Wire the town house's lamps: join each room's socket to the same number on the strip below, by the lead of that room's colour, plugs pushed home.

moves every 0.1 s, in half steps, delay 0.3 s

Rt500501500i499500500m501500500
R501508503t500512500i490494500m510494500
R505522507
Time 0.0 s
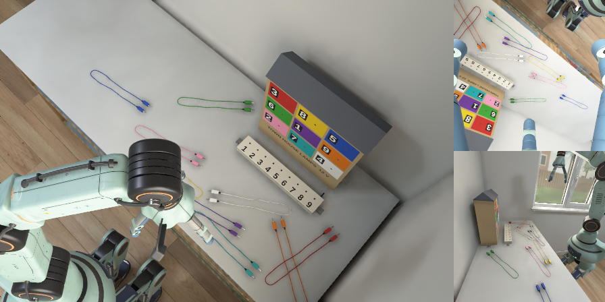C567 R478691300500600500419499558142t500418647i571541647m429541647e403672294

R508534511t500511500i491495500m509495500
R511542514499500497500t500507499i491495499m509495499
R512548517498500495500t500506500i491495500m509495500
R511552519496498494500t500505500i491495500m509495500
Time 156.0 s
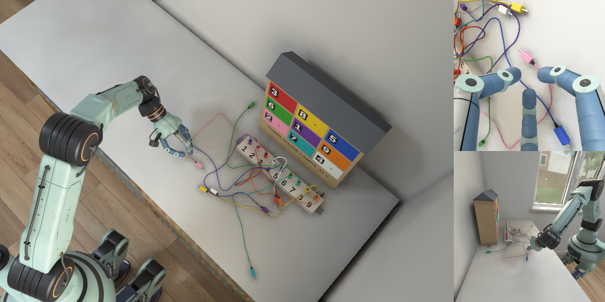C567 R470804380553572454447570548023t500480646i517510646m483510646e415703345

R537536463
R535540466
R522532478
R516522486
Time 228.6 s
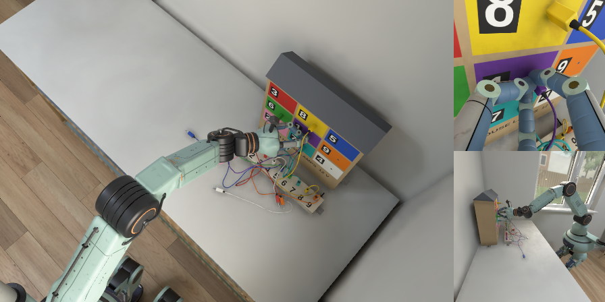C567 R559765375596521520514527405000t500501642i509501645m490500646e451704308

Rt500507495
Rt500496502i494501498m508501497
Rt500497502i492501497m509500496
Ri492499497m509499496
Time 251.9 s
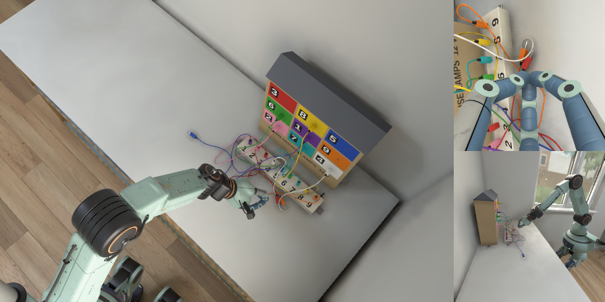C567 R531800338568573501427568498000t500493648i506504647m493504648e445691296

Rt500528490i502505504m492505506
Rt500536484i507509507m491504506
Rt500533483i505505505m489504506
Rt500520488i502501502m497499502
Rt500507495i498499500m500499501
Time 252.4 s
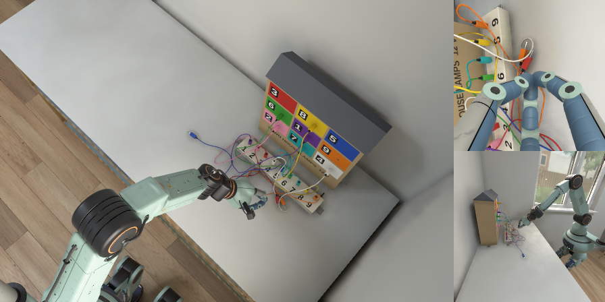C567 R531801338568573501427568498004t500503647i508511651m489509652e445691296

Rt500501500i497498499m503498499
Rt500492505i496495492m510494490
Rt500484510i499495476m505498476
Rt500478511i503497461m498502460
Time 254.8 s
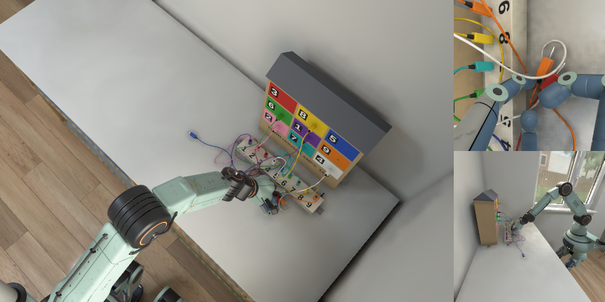C567 R547813346569572510429570489009t500500646i517510608m484509608e457705302

R487502495
R485504490
R484506487
R482508486
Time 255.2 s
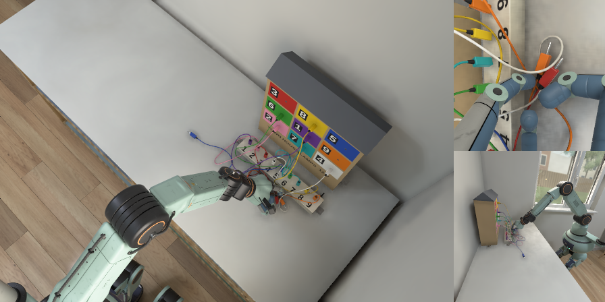C567 R545813346569572510429570490009t500500646i517510608m484509608e456704302

R480510486
R476506481
R471504478
R464504475t500502499
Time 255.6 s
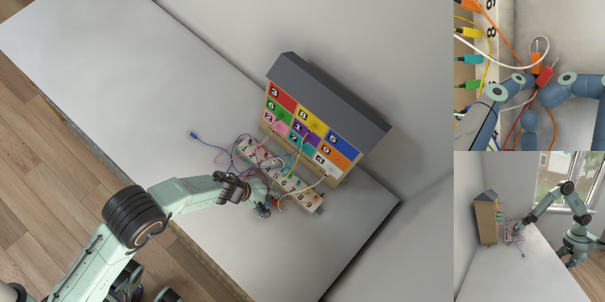C567 R541814343569572510429570489010t500499647i517510608m484509608e455702301

R461504476t500503499
R463504476
R469502482t500505498
R481502488t500506497
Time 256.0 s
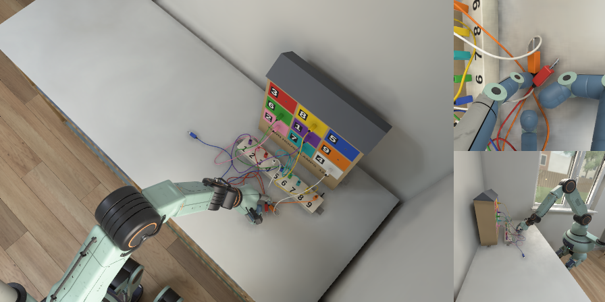C567 R535815338569571510429570489011t500497648i517510608m484509608e453699300

Rt500507497
Rt500507497
hold
Rt500507496
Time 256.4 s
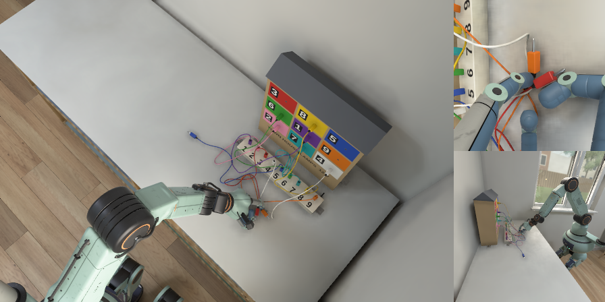C567 R529815335569571510429570489011t500497648i517510608m484509608e450696299

Rt500507496
hold
R500498500t500507496
R500490500502500501500
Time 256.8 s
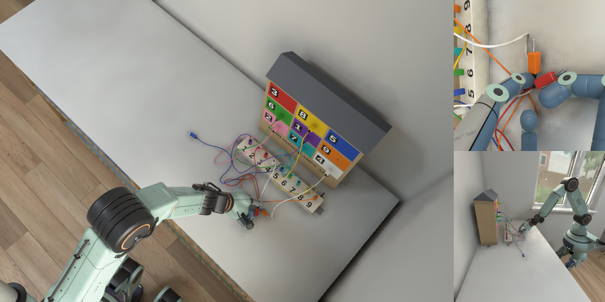C567 R529815335569571510429570490010t500498648i517510608m484509608e450696299

R496492495t500506496
R491496491t500502498
R487502486t500497502
R484506483t500495503
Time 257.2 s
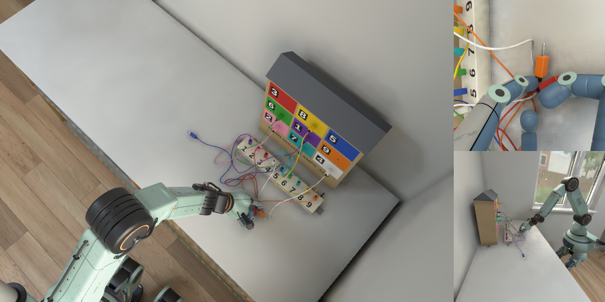C567 R529813335569572510429570490012t500504645i517510608m484509608e449695298

R480508481t500495503
R476508481t500497502
R469506482t500498501
R468504484
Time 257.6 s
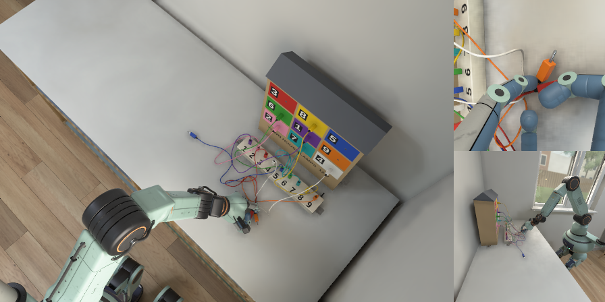C567 R526814332569572510429570490010t500502646i517510608m484509608e448694297

R479502489t500502499
R491502495t500503498
R498502499t500504498
Rt500505497
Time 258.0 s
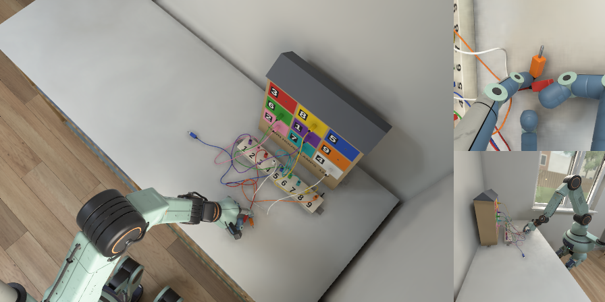C567 R520815328569571510429570490012t500496649i517510608m484509608e446692296

Rt500506497
R507502495
R514502489t500506497
R522502482t500505497
R532504476
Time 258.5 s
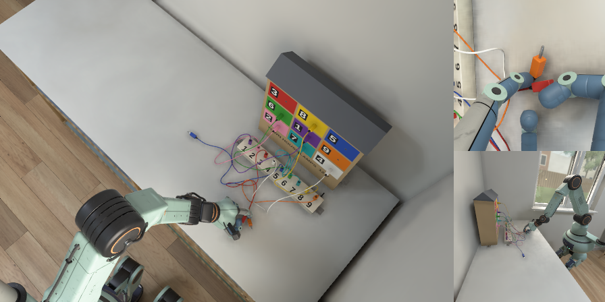C567 R519815328569572510429570490011t500497648i517510608m484509608e446692296

R536504473t500502499
R536504473t500501500
R532504476
R525504481t500499501
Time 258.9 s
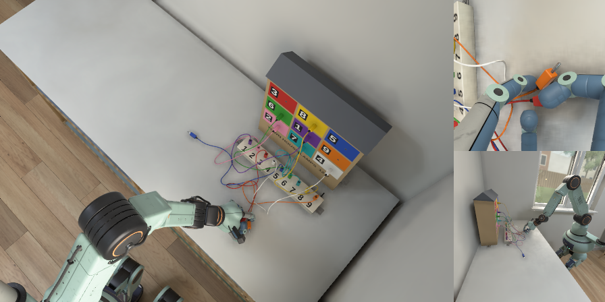C567 R524815325569572510429570490011t500502645i517510608m484509608e448692294

R514504489t500499501
Rt500498502
Rt500498502m500501500
Rt500498502
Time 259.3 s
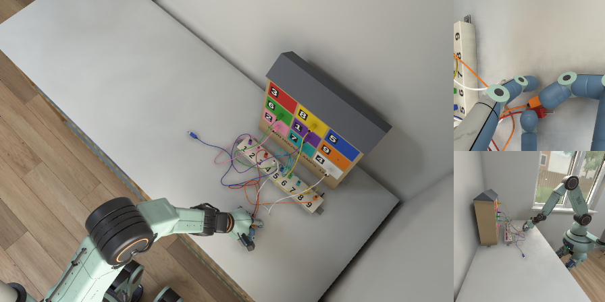C567 R530815320569572510429570490011t500503645i517510608m484509608e451693292

R502502501499502502500t500498501
R502492501500510504500
R501478503500518509500
R499474511500524513500
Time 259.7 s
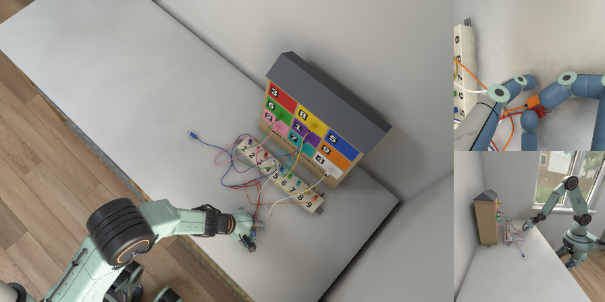C567 R530815319569572510429570490010t500501647i517510608m484509608e451693292

R499478520501528516500
R500486527503530517500
R498496530502532519500
R495504531502532519500
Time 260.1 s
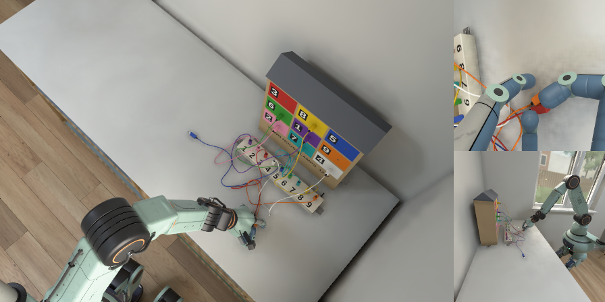C567 R530811320565576502424565499010t500500647i517510608m484510608e449691292

R495510531502530519500
R497510519502520514500
R498506508501510507500
hold
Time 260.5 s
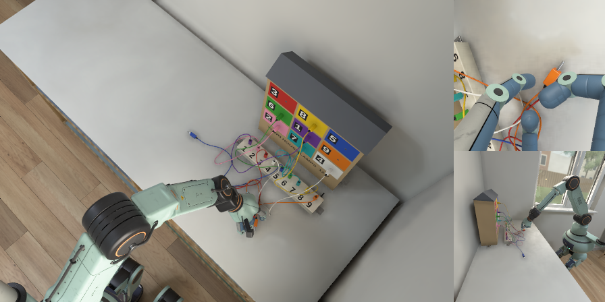C567 R530810326554584489418555518010t500500647i517510608m484510608e449694296

hold
R485500477
R472498454
R469500446
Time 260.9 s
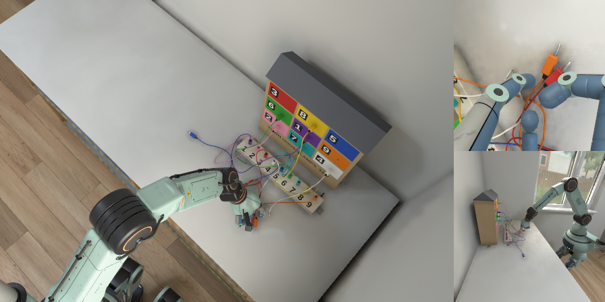C567 R529811329547587485417550527010t500500647i517510608m484510608e451696298

R474510451
R482518469
R493520492
R500514509
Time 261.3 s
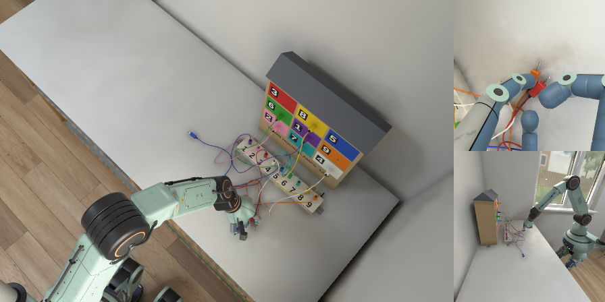C567 R525811321548587485417550526010t500500647i517510608m484510608e448692294

R505506521
R510504525
R511502528t500501499
R509502522
